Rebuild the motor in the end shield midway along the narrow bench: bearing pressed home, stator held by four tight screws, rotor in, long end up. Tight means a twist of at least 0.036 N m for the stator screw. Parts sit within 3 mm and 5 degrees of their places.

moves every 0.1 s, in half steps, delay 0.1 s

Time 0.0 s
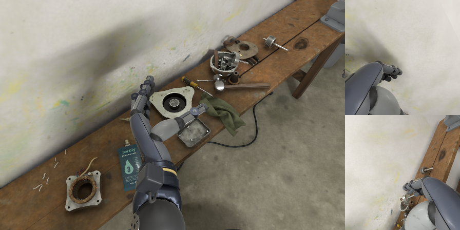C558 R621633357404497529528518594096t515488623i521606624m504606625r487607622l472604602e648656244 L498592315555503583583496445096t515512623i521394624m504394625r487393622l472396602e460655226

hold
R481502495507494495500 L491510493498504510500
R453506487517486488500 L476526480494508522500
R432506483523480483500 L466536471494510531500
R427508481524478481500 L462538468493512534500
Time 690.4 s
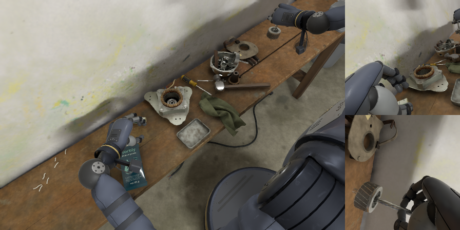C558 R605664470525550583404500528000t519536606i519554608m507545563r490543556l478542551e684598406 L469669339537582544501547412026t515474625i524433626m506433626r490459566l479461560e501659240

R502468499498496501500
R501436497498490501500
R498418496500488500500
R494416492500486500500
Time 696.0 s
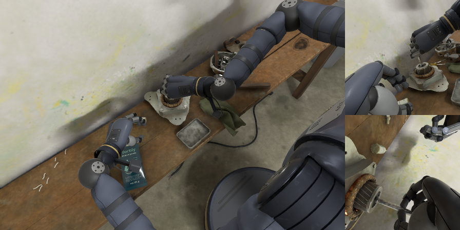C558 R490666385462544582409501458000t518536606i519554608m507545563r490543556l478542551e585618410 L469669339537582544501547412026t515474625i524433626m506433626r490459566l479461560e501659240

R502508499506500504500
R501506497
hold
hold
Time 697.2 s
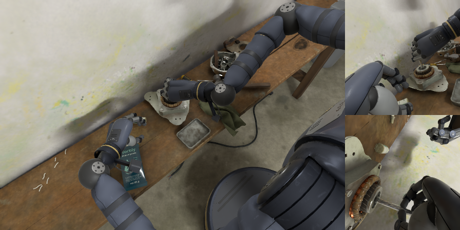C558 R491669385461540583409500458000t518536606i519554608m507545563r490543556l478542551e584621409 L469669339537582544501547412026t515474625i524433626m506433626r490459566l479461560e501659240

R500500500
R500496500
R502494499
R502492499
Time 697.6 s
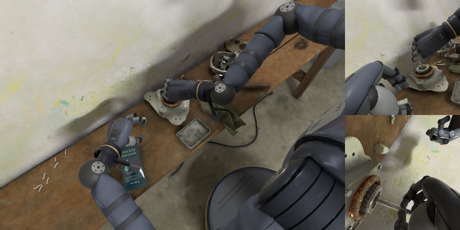C558 R491669385462540583409501458000t518536606i519554608m507545563r490543556l478542551e584620409 L469669339537582544501547412026t515474625i524433626m506433626r490459566l479461560e501659240

R501494497
R499500498
R499506498
R502506499
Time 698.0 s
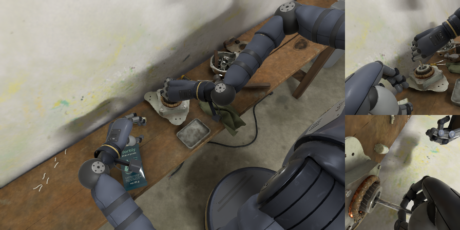C558 R490669385461540583409501458000t518536606i519554608m507545563r490543556l478542551e584621409 L469669339537582544501547412026t515474625i524433626m506433626r490459566l479461560e501659240

R502506499
hold
hold
hold
R502500499
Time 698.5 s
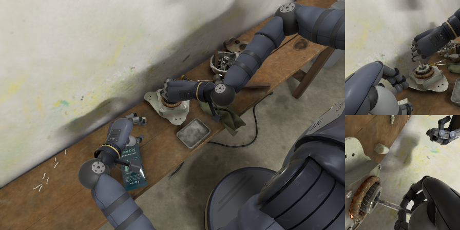C558 R490669385461540583409500458000t517536606i519554608m507545563r490543556l478542551e584621408 L469669339537582544501547412026t515474625i524433626m506433626r490459566l479461560e501659240

R503494501
R501492502
hold
R499496498
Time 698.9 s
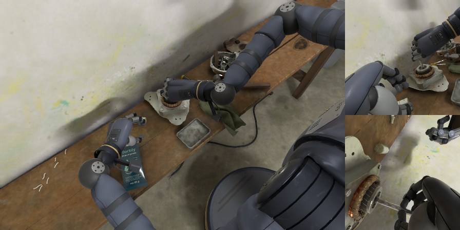C558 R490669385462540583409501458000t518536606i519554608m507545563r490543556l478542551e584621409 L469669339537582544501547412026t515474625i524433626m506433626r490459566l479461560e501659240

R499500498
R499506498
R502506499
R502504499
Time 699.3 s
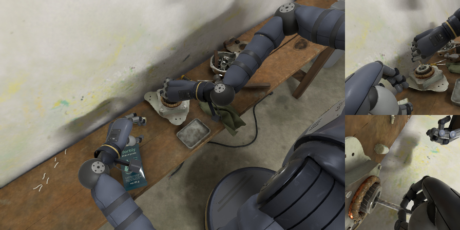C558 R490669385461540583409501458000t517536606i519554608m507545563r490543556l478542551e584621408 L469669339537582544501547412026t515474625i524433626m506433626r490459566l479461560e501659240

hold
hold
R503500501
R503494501
hold
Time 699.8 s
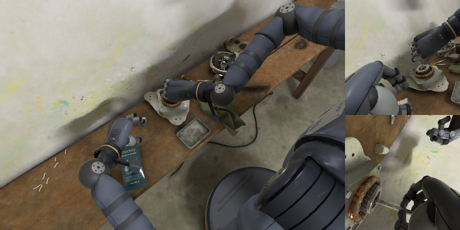C558 R490669385462540583409501458000t517536606i519554608m507545563r490543556l478542551e584621409 L469669339537582544501547412026t515474625i524433626m506433626r490459566l479461560e501659240

R500492500499500503500
R500496500
R502500499
R502506499
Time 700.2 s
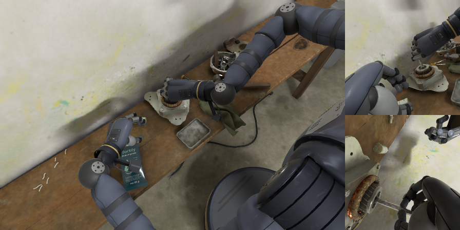C558 R490669385461540583409500458000t518536606i519554608m507545563r490543556l478542551e585621409 L469669339537582544501547412026t515474625i524433626m506433626r490459566l479461560e501659240

R499506498
hold
hold
hold
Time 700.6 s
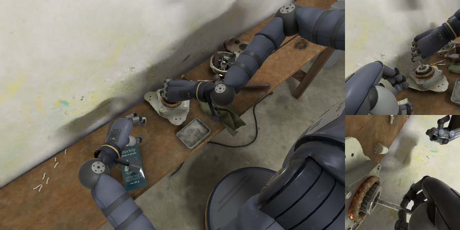C558 R490669385461540583409499458000t517536606i519554608m507545563r490543556l478542551e585622408 L469669339537582544501547412026t515474625i524433626m506433626r490459566l479461560e501659240

R503500501
R503496501
R503494501
R503492501502500499500e496488502
hold
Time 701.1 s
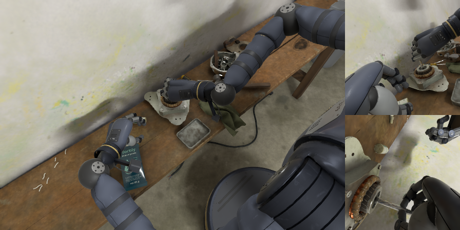C558 R491669385461540583409500458000t518536606i519554608m507545563r490543556l478542551e585621409 L469669339537582544501547412026t515474625i524433626m506433626r490459566l479461560e501659240

hold
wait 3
R501496497
hold
hold
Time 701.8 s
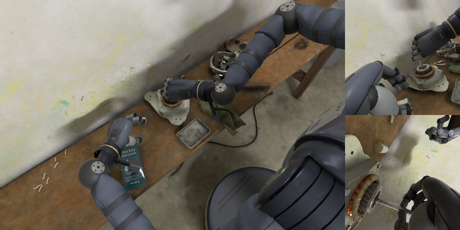C558 R491668385461539583409500458000t518536606i519554608m507545563r490543556l478542551e584620409 L469669339537582544501547412026t515474625i524433626m506433626r490459566l479461560e501659240

R502496499
hold
hold
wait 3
R501498497501500502500
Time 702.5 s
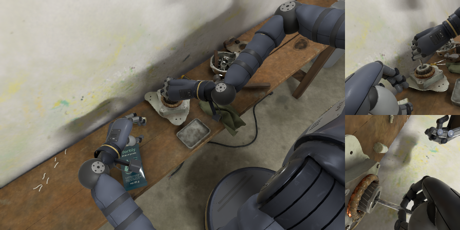C558 R491668385461539583409500458000t518536606i519554608m507545563r490543556l478542551e584620409 L469669339537582544501547412026t515474625i524433626m506433626r490459566l479461560e501659240

R503498497502500506500
hold
hold
hold
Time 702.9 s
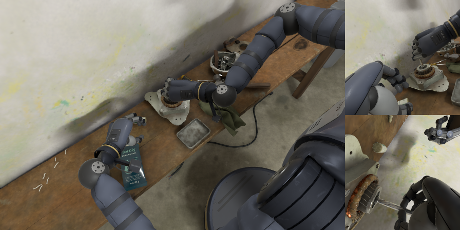C558 R491668385460537584409498458000t517536606i519554608m507545563r490543556l478542551e585621409 L469669339537582544501547412026t515474625i524433626m506433626r490459566l479461560e501659240

hold
hold
R502500499
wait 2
R502498499
R500496500
hold
R498496501
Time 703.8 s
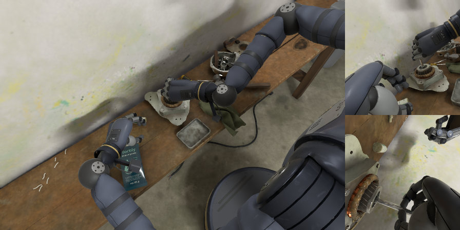C558 R491668385460538584409499458000t517536606i519554608m507545563r490543556l478542551e585621409 L469669339537582544501547412026t515474625i524433626m506433626r490459566l479461560e501659240

hold
hold
R500496500t502518490i505480482
hold
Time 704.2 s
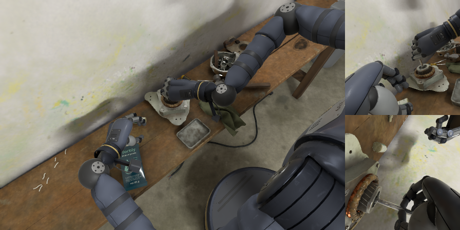C558 R491668385460538584409499458000t517536606i519554608m507545563r490543556l478542551e585621409 L469669339537582544501547412026t515474625i524433626m506433626r490459566l479461560e501659240

hold
hold
R502496499
R502494499
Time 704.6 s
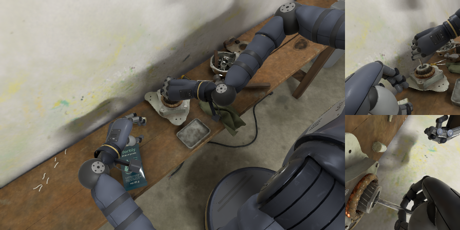C558 R491668385460538584409498458000t517536606i519554608m507545563r490543556l478542551e585621409 L469669339537582544501547412026t515474625i524433626m506433626r490459566l479461560e501659240

R501494497502500504500
R503496497505500507500
hold
hold
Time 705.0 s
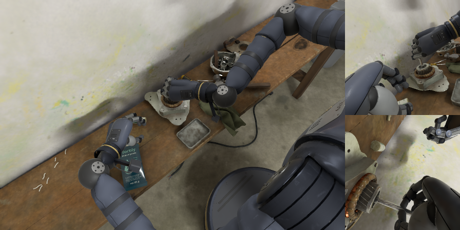C558 R491667385459535585409497458000t517536606i519553608m507545563r490543556l478542551e585622409 L469669339537582544501547412026t515474625i524433626m506433626r490459566l479461560e501659240

hold
R500500500
R500500500502500499500
R502500499
R502500499
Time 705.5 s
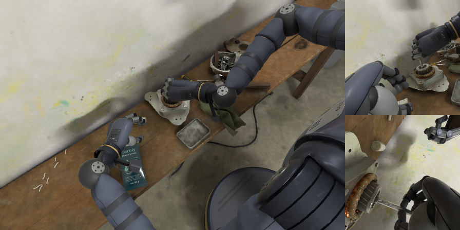C558 R491668385459534585409497458000t517536606i519553608m507545563r490543556l478542551e585622408 L469669339537582544501547412026t515474625i524433626m506433626r490459566l479461560e501659240

R502502499
R500504500
R500506500
R502504499
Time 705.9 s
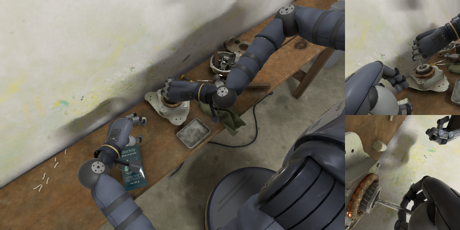C558 R491669385459534585409497458000t517536606i519553608m507545563r490543556l478542551e585623408 L469669339537582544501547412026t515474625i524433626m506433626r490459566l479461560e501659240

R502504499
R502506499
hold
hold
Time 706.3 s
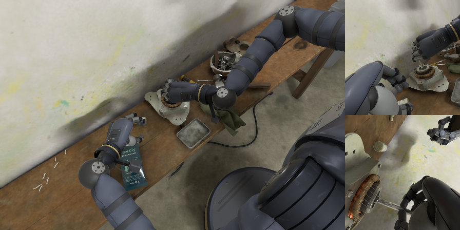C558 R491669385459533585409497458000t517536606i519554608m507545563r490543556l478542551e585623408 L469669339537582544501547412026t515474625i524433626m506433626r490459566l479461560e501659240

R502506504498500501500
R502504506496500500500
R502504506496500500500
R502504504496500500500
